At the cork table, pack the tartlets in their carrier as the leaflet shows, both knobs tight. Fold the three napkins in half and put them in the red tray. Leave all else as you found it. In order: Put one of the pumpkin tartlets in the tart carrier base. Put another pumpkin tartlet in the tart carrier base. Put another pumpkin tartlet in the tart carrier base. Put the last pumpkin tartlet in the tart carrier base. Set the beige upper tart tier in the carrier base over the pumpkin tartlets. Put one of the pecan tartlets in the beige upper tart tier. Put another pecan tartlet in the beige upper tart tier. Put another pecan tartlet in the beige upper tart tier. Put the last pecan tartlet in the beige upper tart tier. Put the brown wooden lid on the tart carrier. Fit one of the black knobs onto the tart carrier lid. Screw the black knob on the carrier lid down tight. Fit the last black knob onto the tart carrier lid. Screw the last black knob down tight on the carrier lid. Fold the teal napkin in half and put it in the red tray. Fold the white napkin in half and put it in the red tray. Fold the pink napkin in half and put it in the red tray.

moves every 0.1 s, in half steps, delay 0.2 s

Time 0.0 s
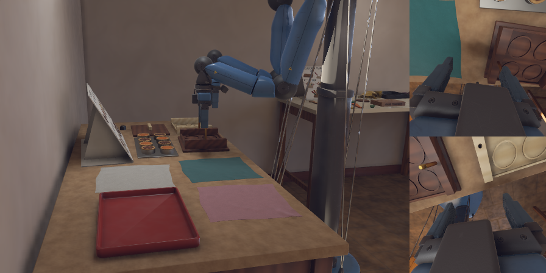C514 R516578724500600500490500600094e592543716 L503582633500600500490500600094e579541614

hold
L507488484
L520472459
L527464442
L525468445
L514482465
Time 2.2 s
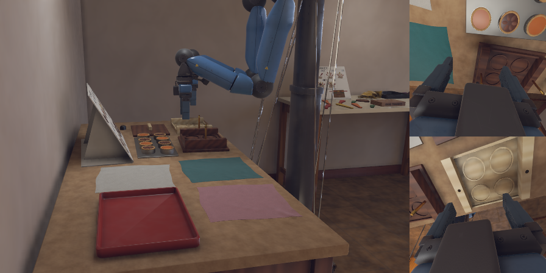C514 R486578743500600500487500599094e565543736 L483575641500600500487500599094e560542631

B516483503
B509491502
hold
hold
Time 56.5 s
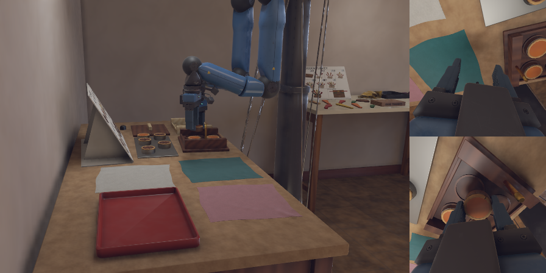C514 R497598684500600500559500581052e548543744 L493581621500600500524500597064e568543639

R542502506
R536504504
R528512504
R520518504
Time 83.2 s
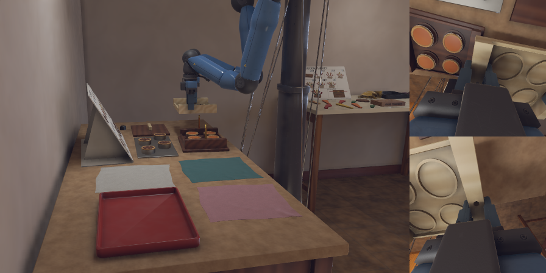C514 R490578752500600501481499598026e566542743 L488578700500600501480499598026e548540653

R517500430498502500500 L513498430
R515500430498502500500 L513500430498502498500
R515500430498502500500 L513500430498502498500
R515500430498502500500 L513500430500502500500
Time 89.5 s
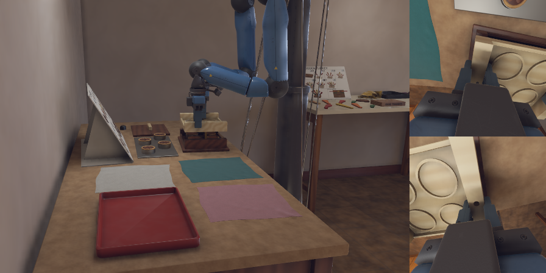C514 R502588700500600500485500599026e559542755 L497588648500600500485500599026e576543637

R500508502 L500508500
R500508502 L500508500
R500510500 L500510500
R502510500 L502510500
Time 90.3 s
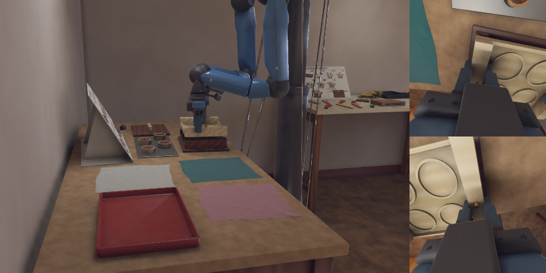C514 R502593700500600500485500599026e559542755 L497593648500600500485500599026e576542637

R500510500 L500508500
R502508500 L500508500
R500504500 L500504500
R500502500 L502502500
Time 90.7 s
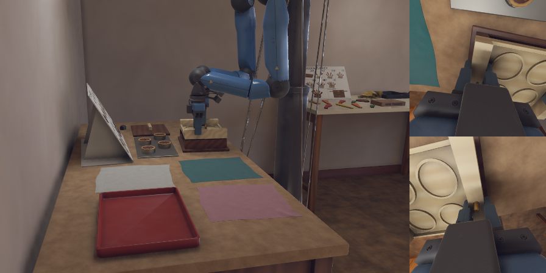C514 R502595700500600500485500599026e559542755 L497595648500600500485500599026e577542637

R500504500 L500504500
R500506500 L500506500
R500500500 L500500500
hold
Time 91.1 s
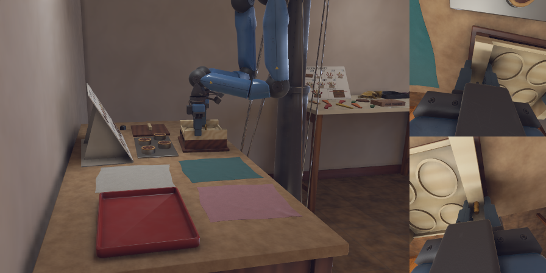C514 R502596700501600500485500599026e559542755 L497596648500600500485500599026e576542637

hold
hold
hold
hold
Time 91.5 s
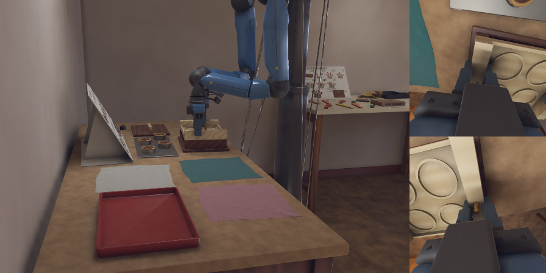C514 R502596700501600500485500599026e559542755 L497596648500600500485500599026e576542637

R500500500500500500524 L500500500500500500524
hold
hold
hold
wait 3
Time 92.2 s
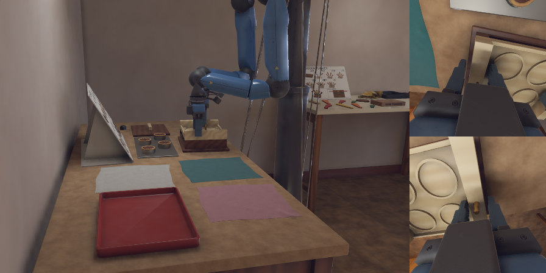C514 R502596700501600500485500599046e559542755 L497596648500600500485500599050e576542637

hold
R500488500 L502488500
R500474500 L502474500
R500464500 L500464500
R502458502 L500458500
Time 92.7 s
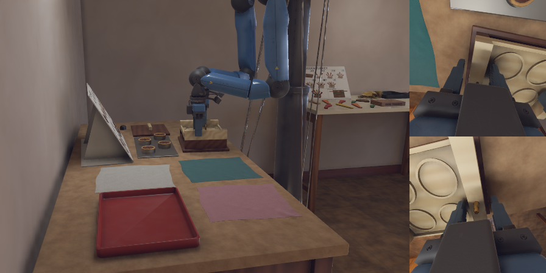C514 R502595700501600500485500599050e559542755 L498595648500600500485500599050e577542637

R500456500 L500456500
R500458500 L500458500
R500474500 L500474500
hold
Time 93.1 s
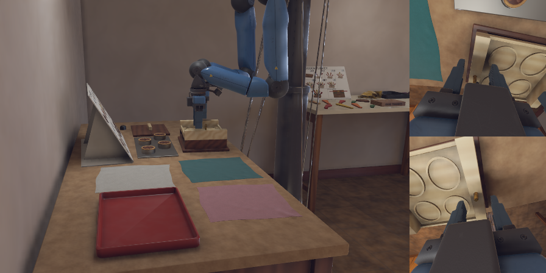C514 R502586700500600500485500599050e558542754 L498586648500600500485500599050e575543637

hold
R500500500
R500498500500500500516 L498500500500500500516
R496496504500502502500 L492498502
R490492510500504502500 L482496502
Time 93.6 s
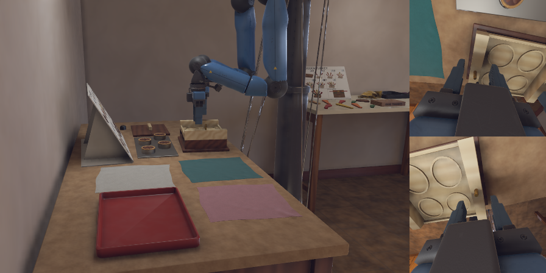C514 R502583700501600500485500599050e558542754 L497583648500600500485500599050e575543637

R484492518500506500500 L472496504500504500500
R478494522500506500500 L464496506500510500500
R470496528500508500500 L454498508500520500500
R466498532500510500500 L448502510500530500500
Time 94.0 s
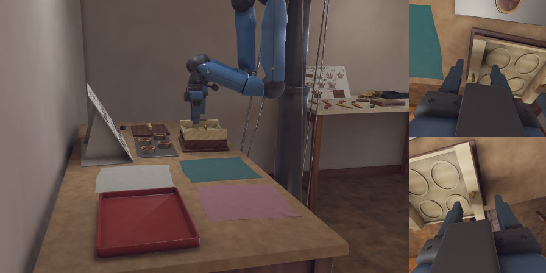C514 R500582702500600500488500599066e558542753 L494582649500600500486500599062e571543638

R464500534500510500500 L444504512500536500500
R464500534500510500500 L444504512500536500500
R466500534502510500500 L446504512500536500500
R466500534502510500500 L446506512500536500500
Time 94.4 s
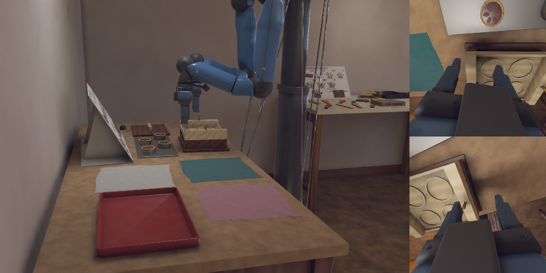C514 R493581709500600500494500600066e558543751 L483583651500600500507500600066e559543640

R464500534500510502500 L444508512500536500500
R464500534500510502500 L446512510500536502500
R464500534500510500500 L454522510500536502500
R464500534502510500500 L464534508500534500500
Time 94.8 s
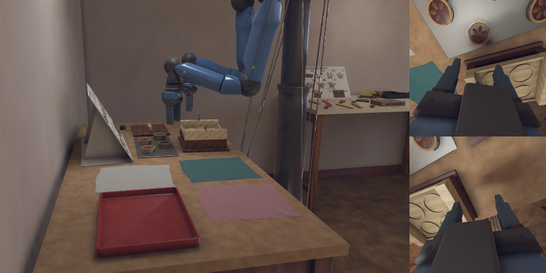C514 R485581717500600500502500600066e556543748 L470584653501600500534500594066e547541641

R466500534502510502500 L478546504500526500500
R466500532500510502500 L490552502500518502500
R470500528500508500500 L498548500
R476500524500506500500 L500540500
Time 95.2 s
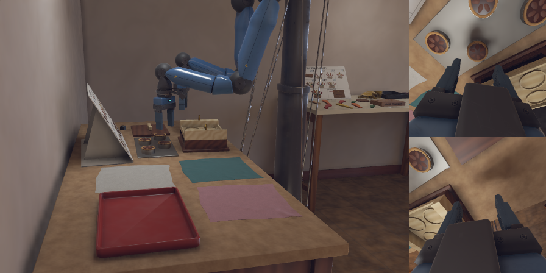C514 R477581724500600500510500600066e551543746 L462592655501600500556500583066e541540643

R480500520500506500500 L500530500500500500500
R486500514 L500520500
R494500506502502500500 L500510500
R498498502
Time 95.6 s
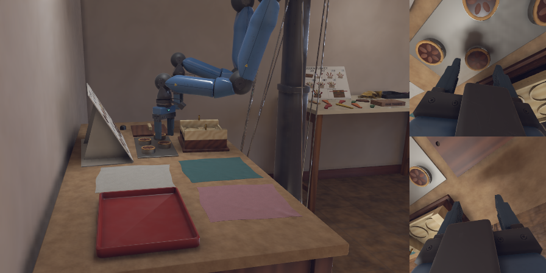C514 R472582729500600500515500599066e547543745 L462600655500600500559500581066e541540643

R500498500
hold
L502500500
L500508502
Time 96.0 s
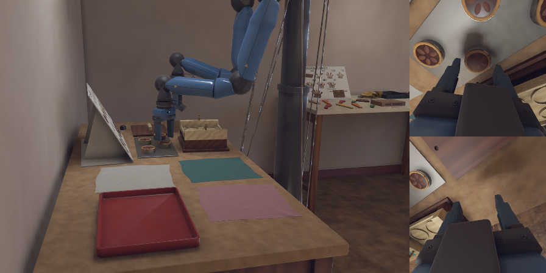C514 R470581731500600500516500599066e546543745 L462602655500600500559500581066e541540643

L500518502
L500524500
L500528500
L498526500
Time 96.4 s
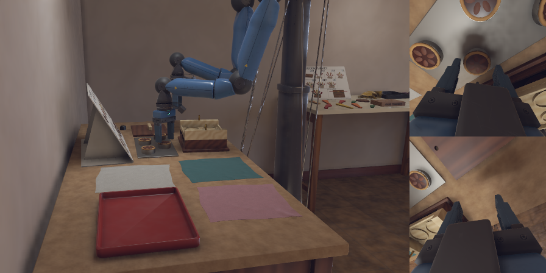C514 R470582731500600500516500599066e546543745 L462605655500600500559500581066e541540643

L500520500
L500510500
hold
hold
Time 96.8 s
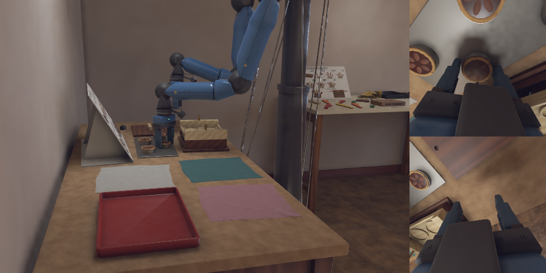C514 R470582731500600500516500599066e546543745 L462610655500600500559500581066e540540643

hold
L502500500500500500497
L502500500500500500496
hold
L500500500500500500497
hold
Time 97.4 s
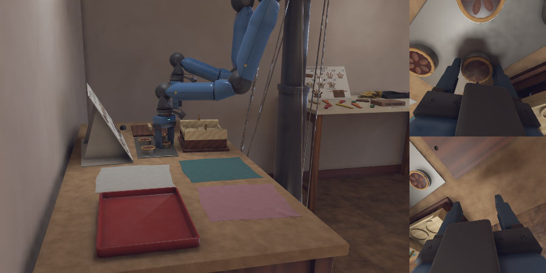C514 R470582731500600500516500599066e546543745 L462610655500600500559500581062e540540643

L500500500500500500497
hold
hold
L500498500500500500497
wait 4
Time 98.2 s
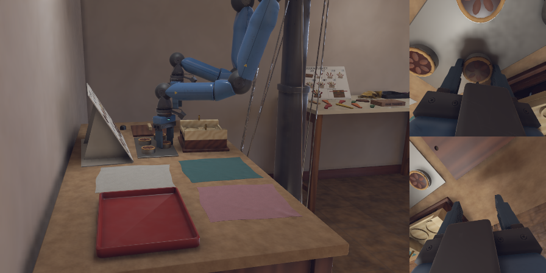C514 R470582731500600500516500599066e546543745 L462610655500600500559500581056e540540643

L500500500500500500497
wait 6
L500498500500500500497
L500498500500500500496
L500500500500500502508
hold
L500498500500500500508
hold
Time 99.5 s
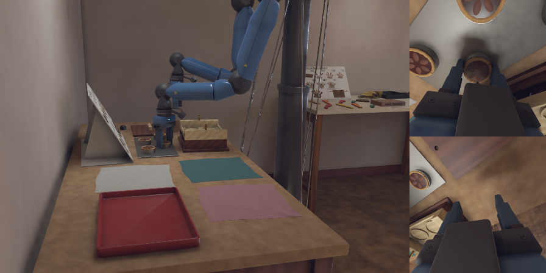C514 R470582731500600500516500599066e546543745 L462610655500600500559500581052e540540643

hold
hold
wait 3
L502496500
L500492500
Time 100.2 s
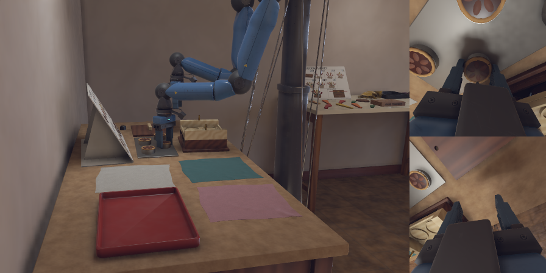C514 R470582731500600500516500599066e546543745 L462610655500600500559500581052e540540643

L500488502
L500486502
L502482500
L500476500
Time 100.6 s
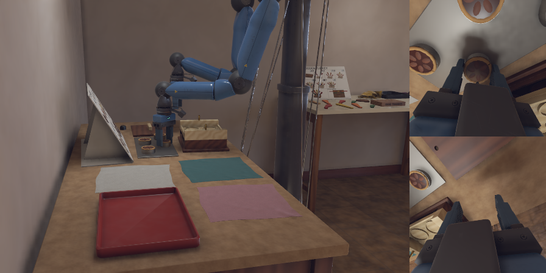C514 R470582731500600500516500599066e546543745 L462608656500600500559500581052e540540643

L500472500
L500470500
L502466500
L500462500
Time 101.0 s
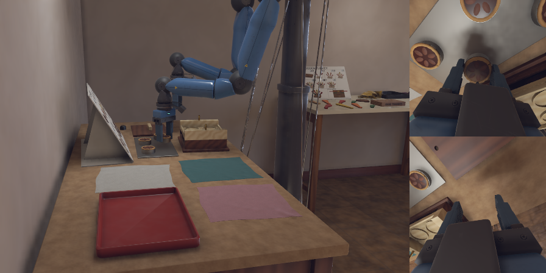C514 R470582731500600500516500599066e546543745 L462603656500600500559500581052e541540643

L500458500
L502454500
L508454502
L518456506
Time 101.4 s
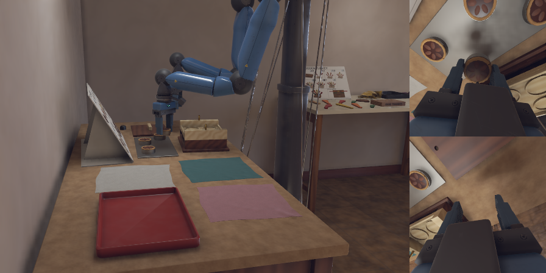C514 R470582731500600500516500599066e546543745 L462595655500600500559500581052e541540643

L534470510
L546488514
L550496518
L550498518
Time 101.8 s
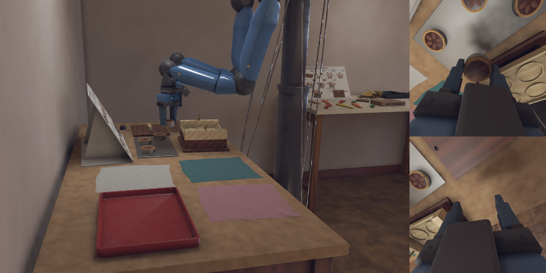C514 R470582731500600500516500599066e546543745 L467587657500600500559500581052e544541643

L550500516
L550500516
L550500514
L552500512
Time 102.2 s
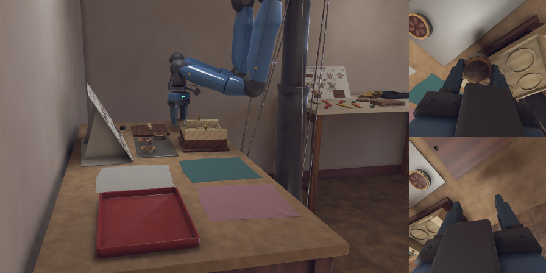C514 R470582731500600500516500599066e546543745 L478587661500600500559500581052e553542642

L552500510
L552500508
L552500506
L554502506
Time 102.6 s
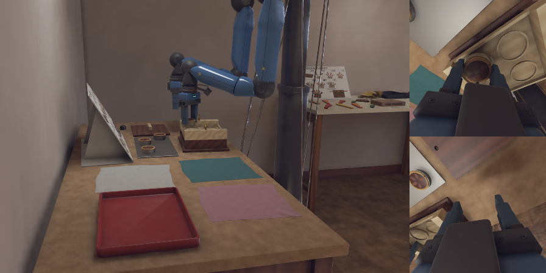C514 R470582731500600500516500599066e546543745 L490587663500600500559500581052e563543639

L554502506
L552500506
L550500506
L546502504
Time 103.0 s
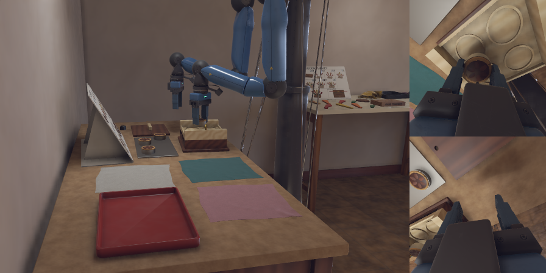C514 R470582731500600500516500599066e546543745 L501587665500600500559500581052e573543635

L540506504
L534510504
L526514502
L516520502
